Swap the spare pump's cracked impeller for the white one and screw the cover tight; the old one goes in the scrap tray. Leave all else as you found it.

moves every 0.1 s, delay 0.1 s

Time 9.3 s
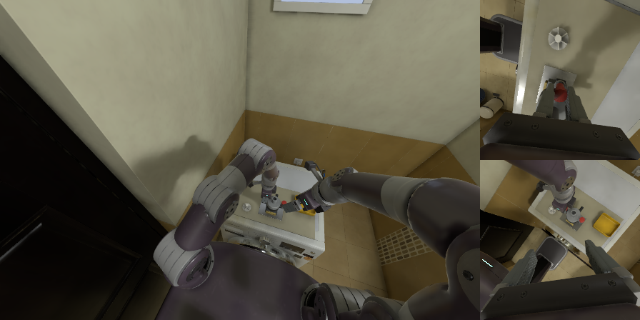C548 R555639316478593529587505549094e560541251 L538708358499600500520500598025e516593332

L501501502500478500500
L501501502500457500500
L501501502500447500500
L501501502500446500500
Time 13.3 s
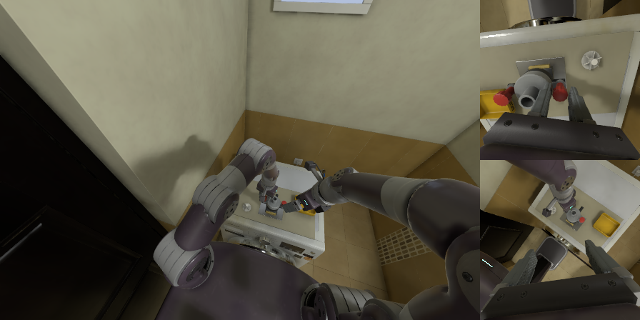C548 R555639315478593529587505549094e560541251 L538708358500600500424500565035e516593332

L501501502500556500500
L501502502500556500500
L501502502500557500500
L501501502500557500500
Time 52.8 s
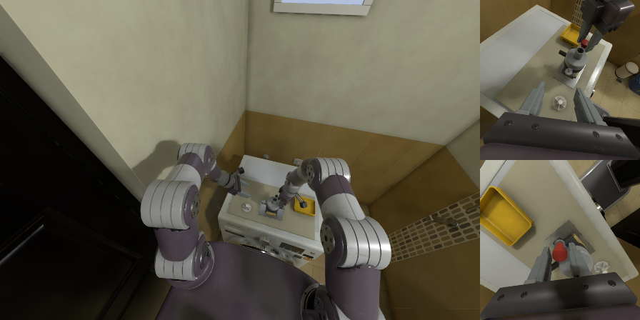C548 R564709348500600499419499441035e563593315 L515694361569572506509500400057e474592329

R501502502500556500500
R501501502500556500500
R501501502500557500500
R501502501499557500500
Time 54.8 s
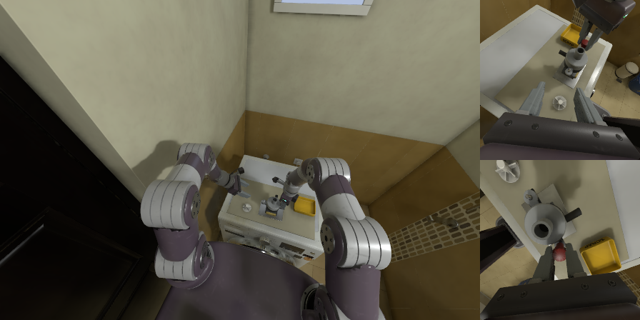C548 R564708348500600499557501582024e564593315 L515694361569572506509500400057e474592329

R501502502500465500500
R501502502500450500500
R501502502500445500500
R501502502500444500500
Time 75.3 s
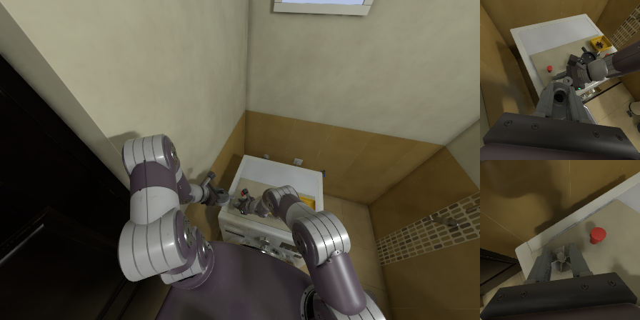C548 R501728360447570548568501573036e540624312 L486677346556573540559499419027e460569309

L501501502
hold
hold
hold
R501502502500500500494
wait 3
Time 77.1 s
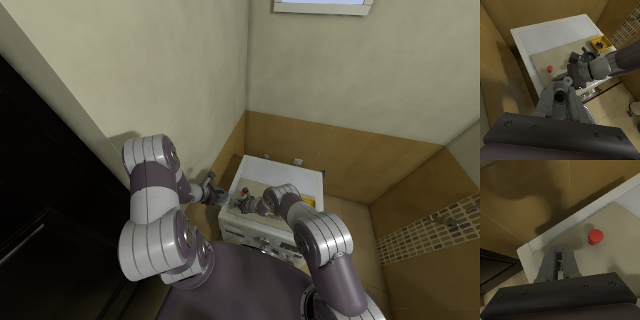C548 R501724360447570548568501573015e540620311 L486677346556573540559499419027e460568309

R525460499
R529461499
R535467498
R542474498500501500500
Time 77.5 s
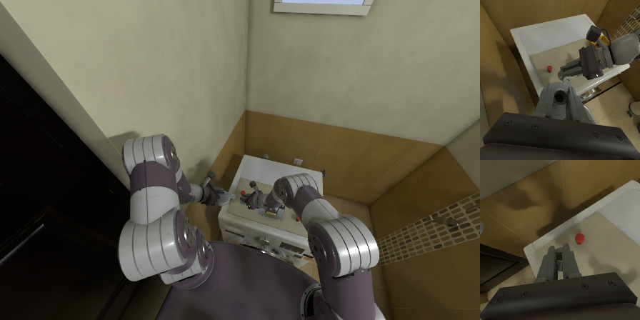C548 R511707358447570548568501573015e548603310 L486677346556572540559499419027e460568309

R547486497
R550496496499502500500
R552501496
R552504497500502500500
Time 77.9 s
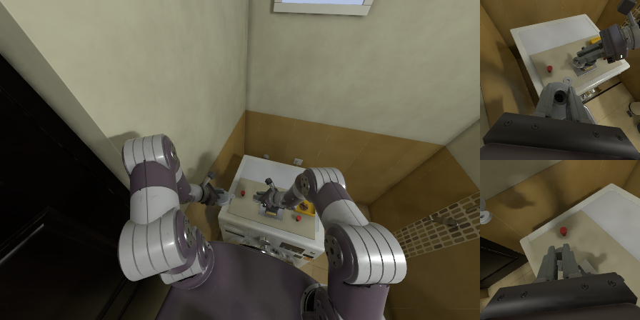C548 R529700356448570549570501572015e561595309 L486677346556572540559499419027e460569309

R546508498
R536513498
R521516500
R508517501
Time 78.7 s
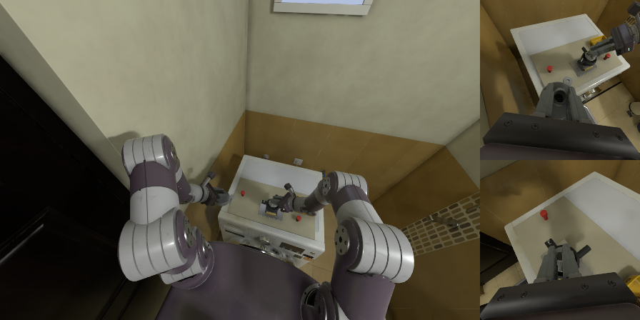C548 R550706354449570550571501571015e576601309 L485677346556573540559499419027e459568309

hold
R502504502
R502507501
R501508501
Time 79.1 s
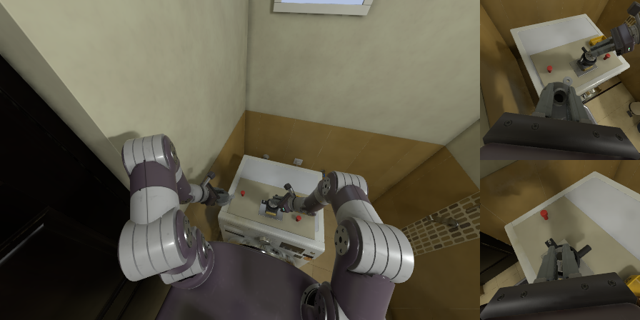C548 R549707354449570550571501571015e576601309 L485677346556573540559499419027e459569309

R501507501
R501507502
R501507502
hold
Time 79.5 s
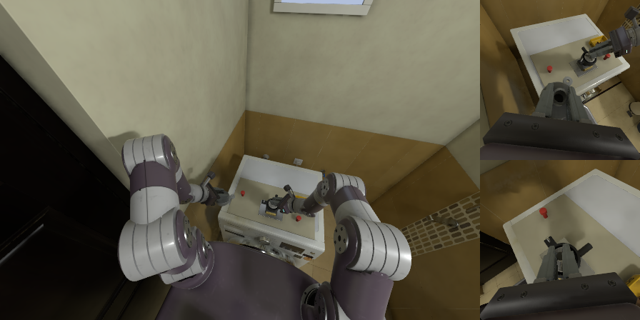C548 R549709353449570550571501571015e576604309 L485677346556573540559499419027e459569309

hold
R501502502
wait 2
R501505502
R501508502
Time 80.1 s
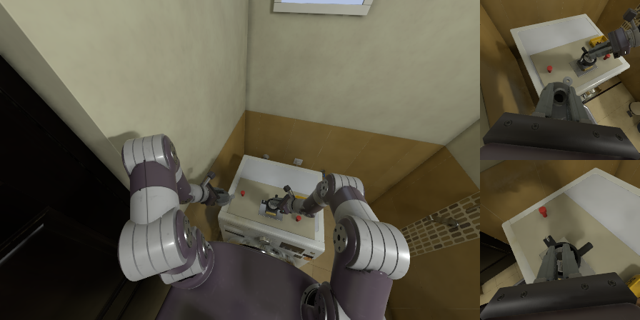C548 R549710353449570550571501571015e576604309 L485677346556573540559499419027e459569309

R501509501
R501508501
R501506501
hold
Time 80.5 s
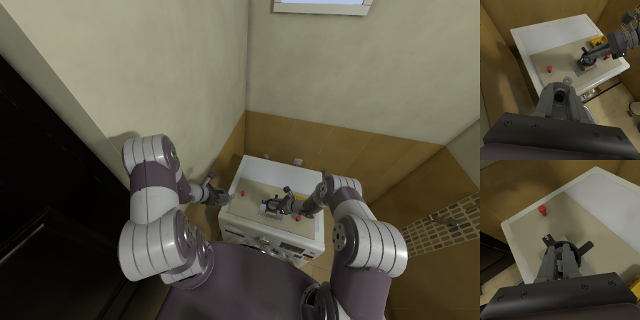C548 R549712354449570550571501571015e576606310 L485677346556573540559499419027e459569309

hold
R501506501499500500521
hold
hold
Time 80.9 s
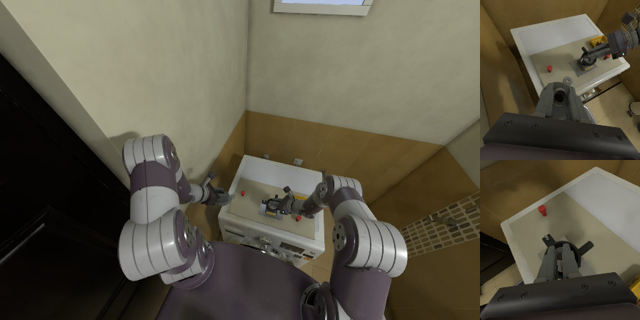C548 R550712354449570550571501571017e577607310 L486677347556572540559499419027e460569309

hold
R501500501
R501492501
R502483501501499499500
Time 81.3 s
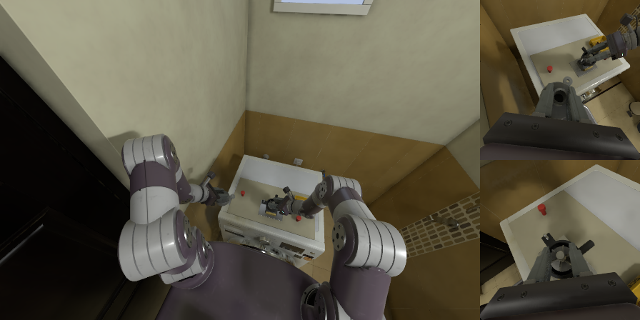C548 R549713353449570550571502570036e576607310 L485676346556573540559499419027e459568309

R508477499504491492500
R515477496507482483503
R521486493510472475500
R524497491512464471503
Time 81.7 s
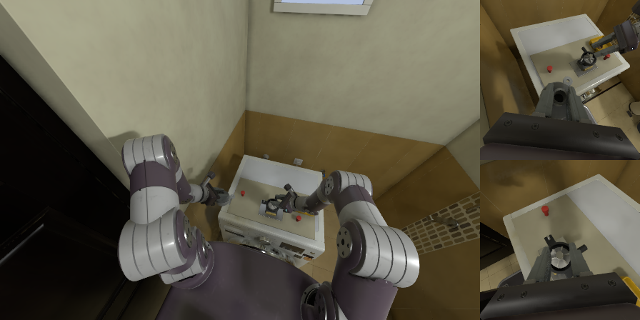C548 R552704352452573548561489579037e576597307 L485677346556572540559499419027e459569309

R527503490511460470500
R528504490510459471500
R528503491509457472500
R528503491508456473503
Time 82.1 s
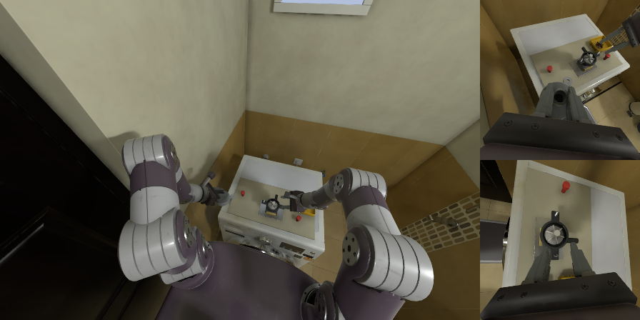C548 R562703347461585537500460592040e578591304 L485677346556573540559499419027e459569309

R528503490506455475500
R527503490504454477500
R527503491502453478500
R527506491501452480500
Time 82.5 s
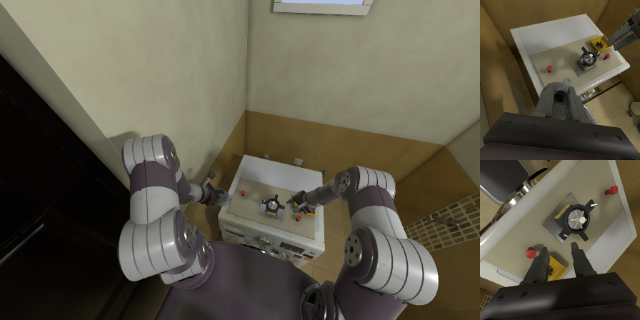C548 R573703342473593524432464564043e580588303 L485676346556572540559499419027e459569309

R524510491499452482500
R521515492498451483503
R516524495496451485500
R510532497495453487500
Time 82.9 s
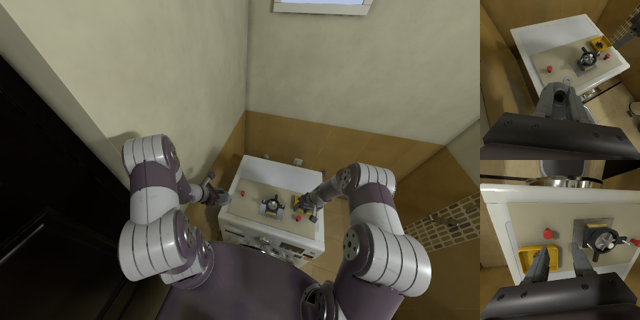C548 R583706338487599510401487501046e581589306 L485676346556573540559499419027e459569309

R506533499495462490500
R503527500496472493500
R502516501497485497500
R501507501499494499500
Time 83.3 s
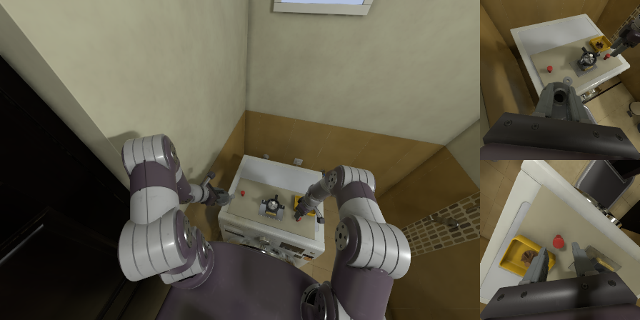C548 R586718336498600499415498448046e580599311 L485677346556573540559499419027e459568309

hold
hold
R502512502 L510504503500503500500e501499499
R503522502 L522507504500505501500e506501506
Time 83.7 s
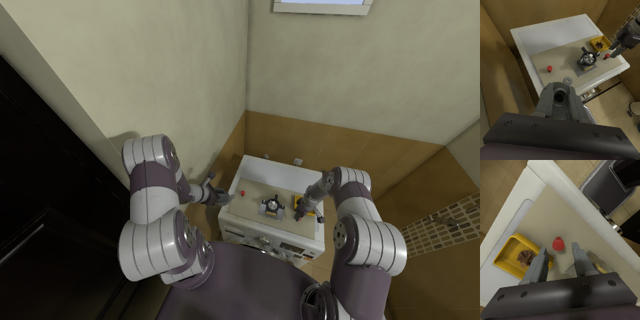C548 R586719336499600498417498444046e579600312 L485676346556573540559499419027e459568309

R503526502 L535510506499508501500e515502509
R503522502 L544512506499510501500e521505510
R502514501e500500503 L549514506500511500500e526508508
R501506501501500500460 L551514506500512500500
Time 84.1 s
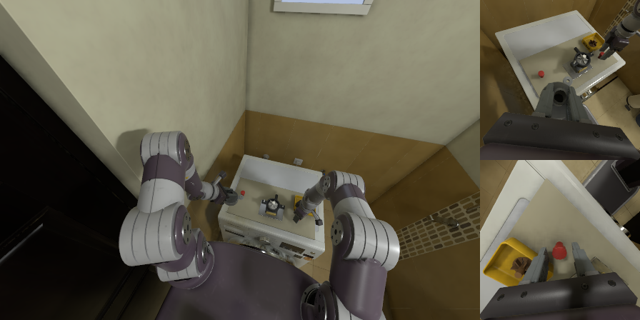C548 R586727336499600498417498444046e580607313 L499680348559574533550499413027e467570315

R501502501500500500460 L552514506500512499500
R501501502500500500471 L551513506500512499500
L551513506500512499500
L552514506500512499500
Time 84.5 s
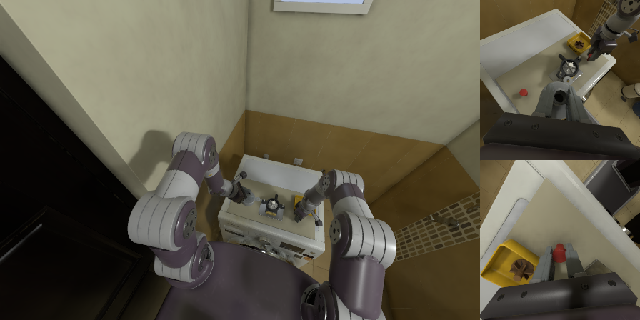C548 R586728336499600498417499444024e580607315 L520685350564574522534499406027e480577321

L552514507500512499500
L551513507500512499500
L548514506500512498500
L543515506500510498500
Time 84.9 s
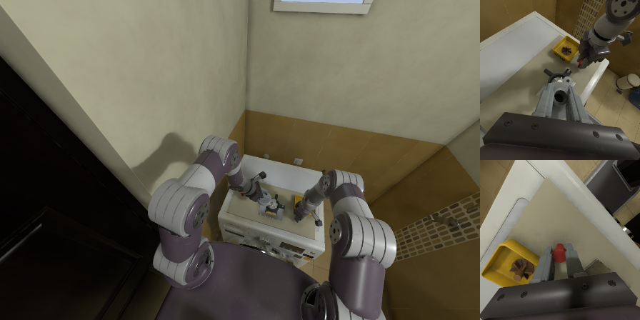C548 R586728336499600499417499444024e580607315 L542691351567573510517499401027e493585326

L527517505500506498500
L512518503
L503512503
L500505503501500500500
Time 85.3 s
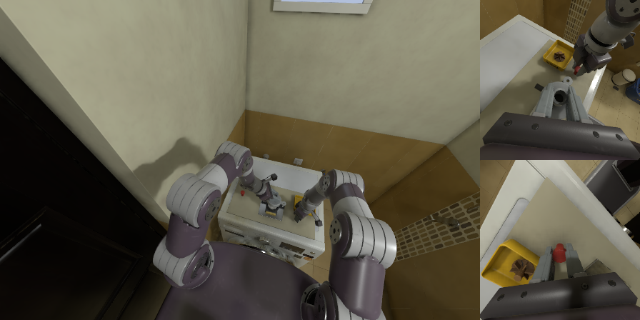C548 R586728336499600499417499444024e580607314 L553698352569572504507498400027e500593329

hold
hold
L501504502
L501506502
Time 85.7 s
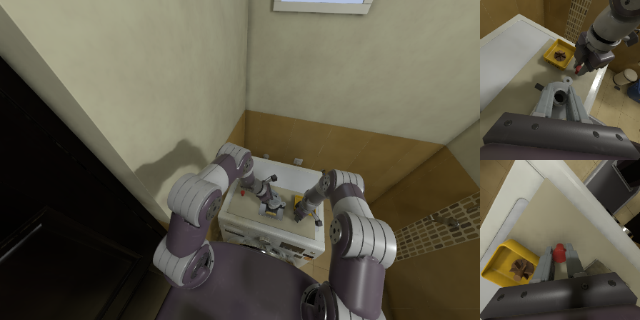C548 R586728336499600499417499444024e580607315 L554699352569572504507499400027e501594329

L501508502
L501507503
L501505502
hold
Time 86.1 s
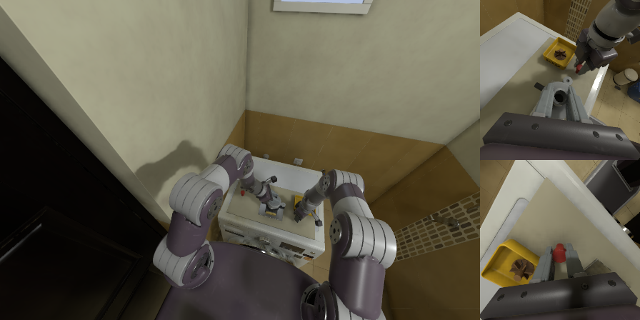C548 R586728336499600499417499444024e580607315 L554701352569572504507499400027e501596330

hold
hold
R500494502500493500500 L501506502
R500483502500485500500 L501510502
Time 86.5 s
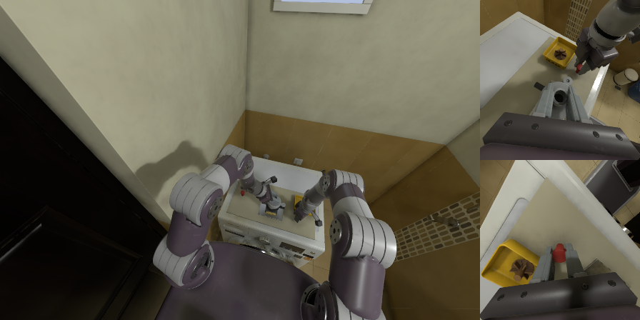C548 R586728336499600499418499443024e580607315 L554702352569572504507499400027e501597330

R500470501500475500500 L500512502
R500461501500467500500 L500511502
R497459503499460500500 L500507502
R494463504499457500500 L501503503499500500521
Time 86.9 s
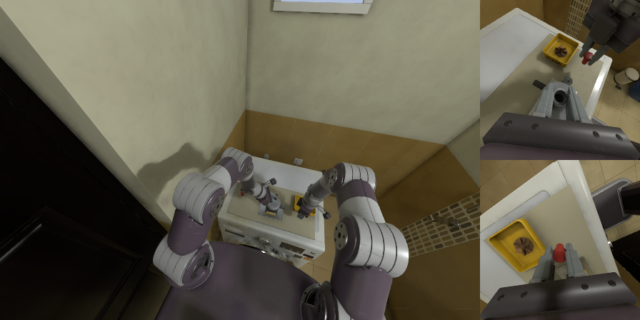C548 R586713336500600500447500415024e579596312 L554706352569572504507499400027e501601331

R489472507499455501500
R485480510499454501500
R482487513500453501500
R479493514500453501500 L500501502
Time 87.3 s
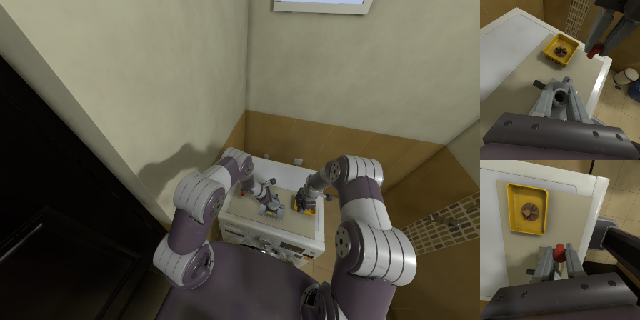C548 R581701339500600499512499401024e575585309 L554706353569572504507498400044e502601332

R477497515500453500500 L495496501
R476499515500453500500 L488490501
R475501514500453501500 L478484503
R476502514500455501500 L469482505
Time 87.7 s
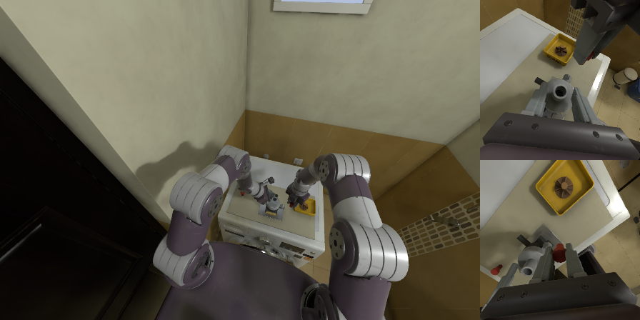C548 R571700344500600498573499432024e568585310 L550703352569572504507498400048e500598331

R481506512500465501500 L461487509
R488510509501478501500 L457492512
R495509505501489501500 L456495514500500501500
L456495515
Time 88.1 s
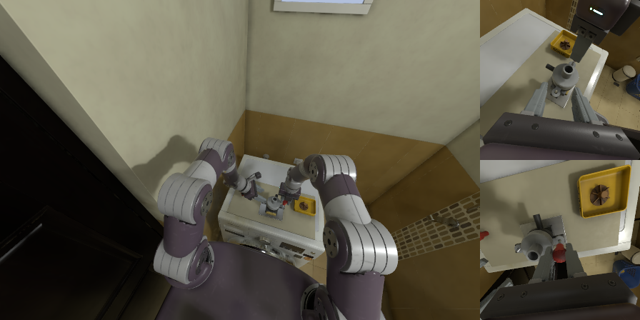C548 R564702348500600499595500470024e563588313 L533697356570572504507498400048e489592333

L457496513
L460496512
L469497510
L479499508
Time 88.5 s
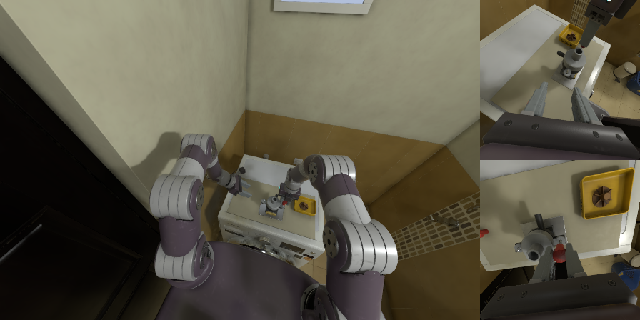C548 R564702348500600499596500471024e563588313 L515694361570572504507499400048e475589336

L490501505
L498501503
hold
hold
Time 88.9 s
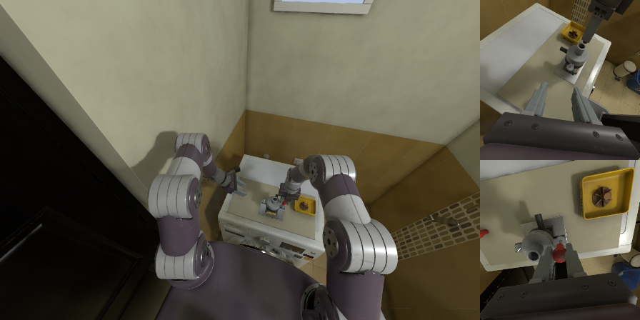C548 R564702348500600499596500471024e563588313 L511693362569572504507499400048e471589336

R502505502
R503508503
R503510503
R502510502
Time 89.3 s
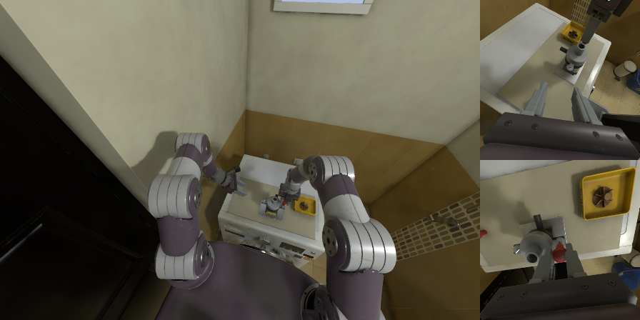C548 R564704348500600499596500471024e564589313 L511693362569572504507499400048e471588336

R501511502
R501510502
R501507502
hold
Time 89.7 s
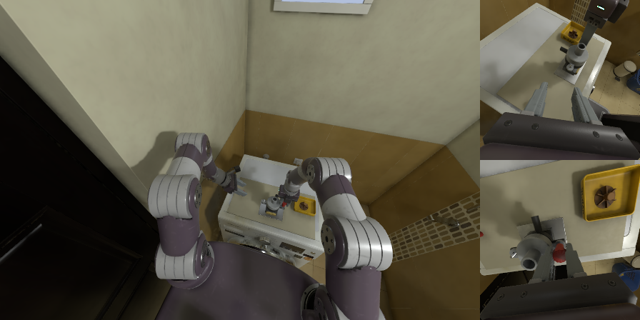C548 R564707348500600499596500471025e564592314 L511693362569572504507499400048e471588336

hold
hold
R502501502500523500500
R502501502499546500500
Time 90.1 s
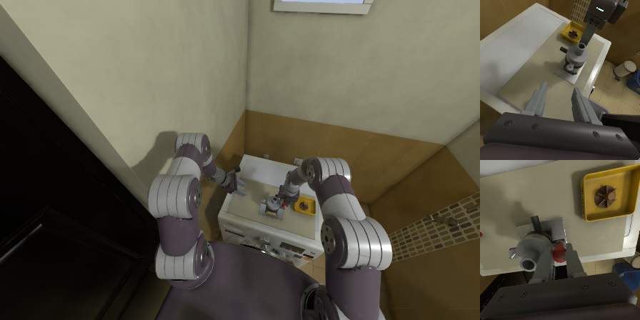C548 R564708348500600499595500468024e563593315 L511693362569572504507499400048e471588336

R502501502499555500500
R502501501500556500500
R502501501500556500500
R502501501499556500500
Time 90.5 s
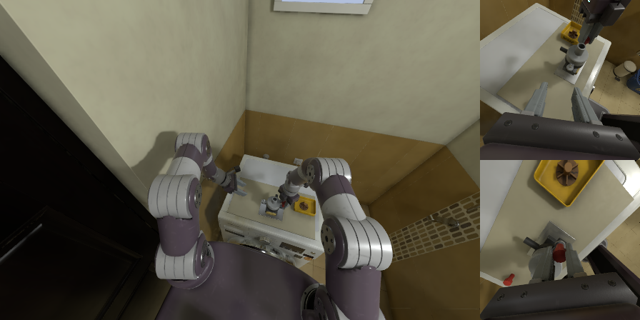C548 R565708348500600499542499409024e564593315 L511693362569572504507499400048e471588336

R501501501500556500500
R501501501500557500500
R501501501500556500500
R501501501500556500500
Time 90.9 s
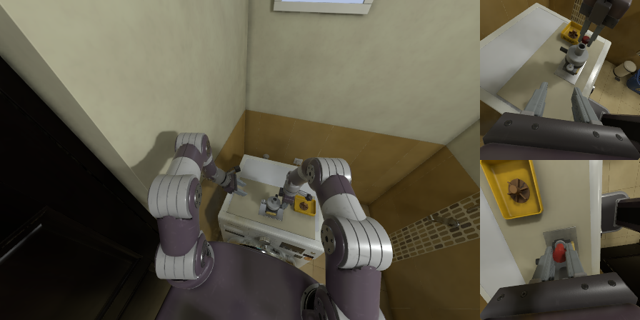C548 R564708348500600499461499408024e564592314 L511693362569572504507499400048e471588336

R501501501500556500500
R501501501500556500500
R501501501500556500500
R501501501500556500500
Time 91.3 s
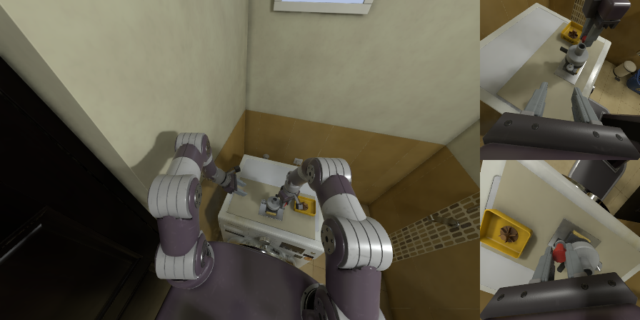C548 R564708347500600499406499466024e564592314 L511693362569572504507499400048e471588336

R501501501500557500500
R500501502499557500500
R500501502499556500500
R500501502500556500500
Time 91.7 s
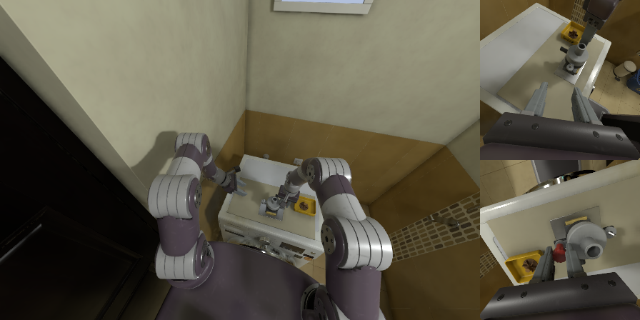C548 R564708347500600499412500547024e563592314 L511693362569572504507499400048e471588336

R500501502500556500500
R501501502499556500500
R501501502499556500500
R501501502499556500500
